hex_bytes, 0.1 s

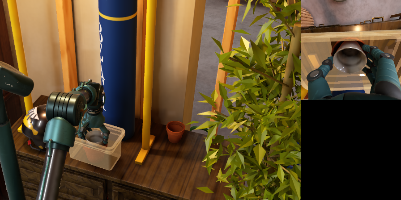R -201 1307 1450, -2 100 0, -92 -2 39, 86, tips 0 -55 144, 35 37 147, 12 51 146, -12 48 147, -35 37 147. Camera 1437, 2 60 80, 100 -4 0

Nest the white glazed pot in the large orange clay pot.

8008008008008008002988007D680180085380180082580180083180180084C801
